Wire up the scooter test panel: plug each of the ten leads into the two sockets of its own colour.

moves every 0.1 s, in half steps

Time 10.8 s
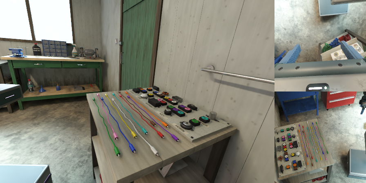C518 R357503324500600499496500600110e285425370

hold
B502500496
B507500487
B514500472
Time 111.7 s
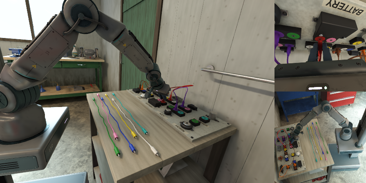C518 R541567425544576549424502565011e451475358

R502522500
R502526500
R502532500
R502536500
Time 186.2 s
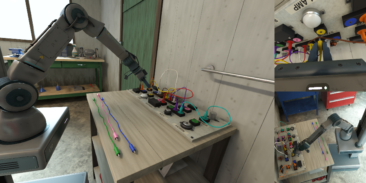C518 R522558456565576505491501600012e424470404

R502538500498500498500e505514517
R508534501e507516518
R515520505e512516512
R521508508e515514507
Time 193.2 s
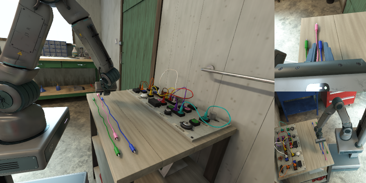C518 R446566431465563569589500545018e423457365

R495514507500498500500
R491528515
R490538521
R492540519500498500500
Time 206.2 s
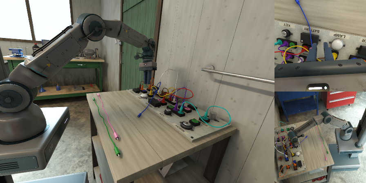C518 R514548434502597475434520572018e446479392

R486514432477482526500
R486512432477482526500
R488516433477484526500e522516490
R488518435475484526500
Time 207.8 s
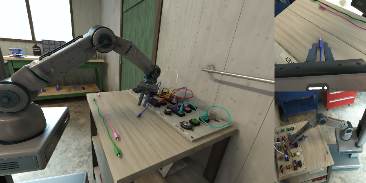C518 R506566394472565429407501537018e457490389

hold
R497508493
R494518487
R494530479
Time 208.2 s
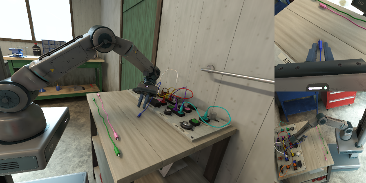C518 R505568393472565429407501537018e457490388

R492540476
R494540479
R494534487
R497524493
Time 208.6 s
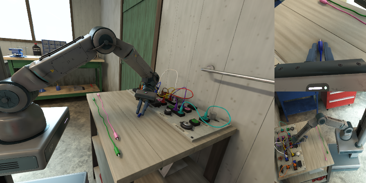C518 R504576389472565429407501537018e459491387

hold
hold
R500502500500500500482
hold
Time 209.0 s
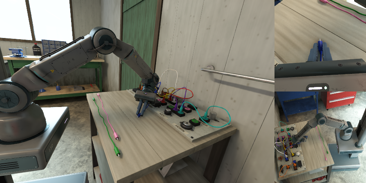C518 R504577389472565429407501537012e459491387

hold
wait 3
R502484502502500500500
R505466507502500498500
R505442517507504493500
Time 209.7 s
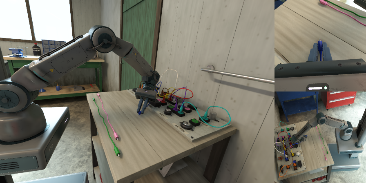C518 R504574389472566430407501537012e458490387

R505430527513508486500
R507428538520512479500
R505436548525516476500
R501448559525516474500
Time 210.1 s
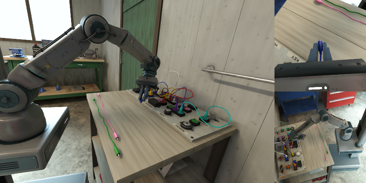C518 R506560397477577441411508545012e452481384

R497458569526516472500e469466490
R494470578526516472500
R493478580527516475500
R491484582527516475500
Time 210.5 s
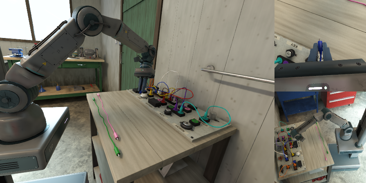C518 R505553414489591461420515558012e446475384

R491486582527516473500
R491486580526516472500
R491484582527514473500
R491486582527514473500
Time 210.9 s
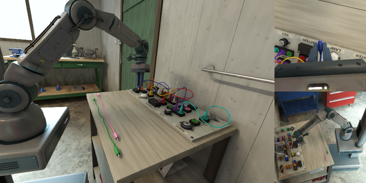C518 R503550431505598479431518570012e439470385

R491484582527516473500
R495486580525516474500
R499488581525516474500
R503490580527516475500
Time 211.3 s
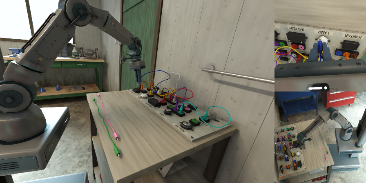C518 R503547448522597495443517581012e433467387

R507488583527516473500
R514490580526516472500
R520494581526514472500
R528498577527514473500
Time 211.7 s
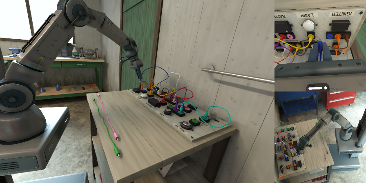C518 R506545465541591509455511589012e429467392

R535502572527516473500
R538524558526516472500
R534550545523514474500
R524568525518510481500
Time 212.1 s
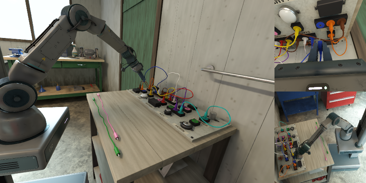C518 R512550475557580518465503594012e427470401

R516574511512506490500
R512562502505504495500
R508546499e509518518
R504522499
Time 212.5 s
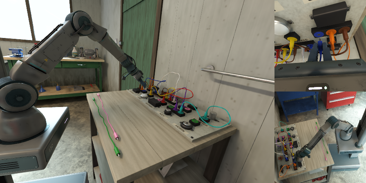C518 R515563477562576521468500595012e427475408

hold
hold
hold
hold
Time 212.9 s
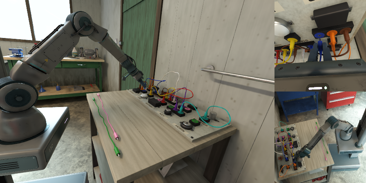C518 R515564477562576520468500595012e428475408

hold
hold
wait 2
R496506499
R496510499
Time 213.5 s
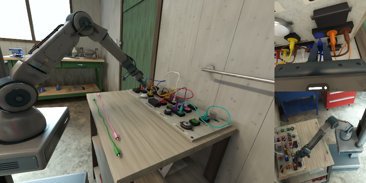C518 R515564477562576521468500595012e428475408

R496512499500500498500
R498512498
R500514498
R502516500
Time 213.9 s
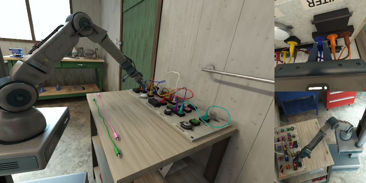C518 R515566477562575521468500595012e427476409

R502522500
R502528500
R502532500
R502538500
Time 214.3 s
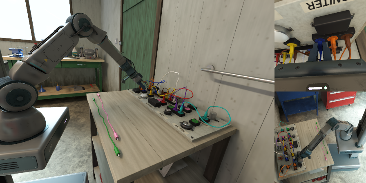C518 R515568477563575521468500595012e426477411

R502532500
R502530500
R502522500
R500512500
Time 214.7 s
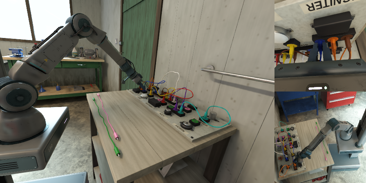C518 R515568477564574521468500595012e426477412

R500504500
R500496500
hold
hold
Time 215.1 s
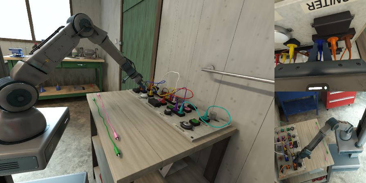C518 R515568477562576521468501595012e427477410

R500496500500500500510
R500496500500500500506
hold
hold
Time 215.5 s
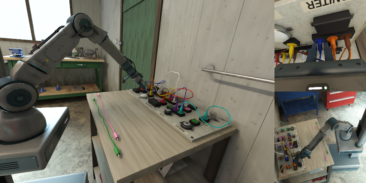C518 R515568477562576521468500595018e427476410

R498498498
R491488496
R481476492
R471466491
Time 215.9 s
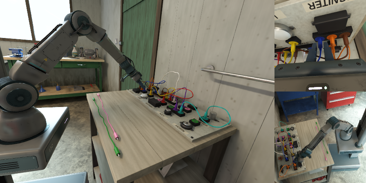C518 R513565476562576521468501595018e425474409

R468462488
R467460490502502502500
R468462488503504507500
R468464486507512516500
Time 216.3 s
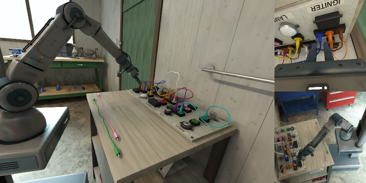C518 R505557474560577521470498595018e421468404

R462468487510516524500
R458472486511520530500
R454480483512520533500
R453488481512522533500
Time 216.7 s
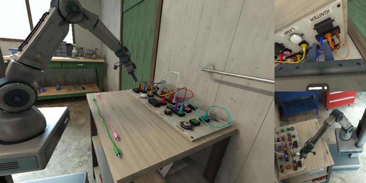C518 R497551471546587520486485598018e421464396

R451496481513522531500
R450502483513522531500
R453506481512522533500
R455506481512520533500
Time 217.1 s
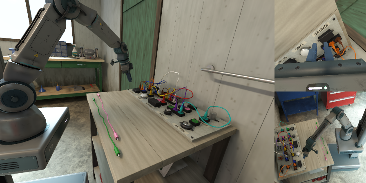C518 R488552467531592522504476597018e420462390

R453508481513520531500
R453508481513522531500
R453508481512522533500
R453506481512522533500
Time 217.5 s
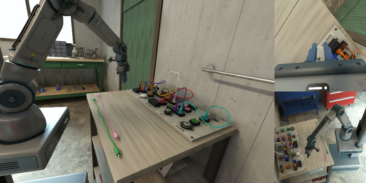C518 R478553464514595527525470592018e420460385

R453506481513522531500
R451506481513520531500
R453508481515520531500
R453508481514522533500
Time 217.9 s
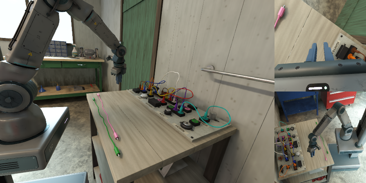C518 R467555459496593537548469582018e419458379

R453508481512522533500
R453508479513520531500
R455510481513520531500
R455510481513522531500
